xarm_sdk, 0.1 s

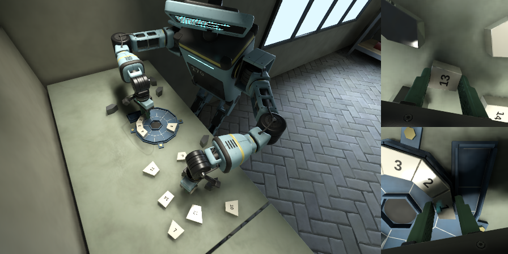R 491 -89 37, 1 1 -100, -4 -100 -1, 33. L 611 354 27, 1 -1 -100, 100 4 1, 42. Base. Camera 859 489 768, -51 -37 -78, -66 75 8
right.set_servo_cartesian([490.5, -89.2, 36.5, -179.5, -0.3, -2.1])
right.set_gripper_position(256)
left.set_servo_cartesian([611.4, 354.1, 26.6, 179.6, 0.8, 92.2])
left.set_gripper_position(328)
base.move(0.0, 0.0, 0.0)

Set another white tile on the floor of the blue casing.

right.set_servo_cartesian([490.3, -90.2, 47.5, -179.5, -0.3, -2.1])
left.set_servo_cartesian([610.5, 354.3, 37.6, 179.6, 0.8, 92.2])
left.set_gripper_position(251)
base.move(0.1, 0.1, 0.0)
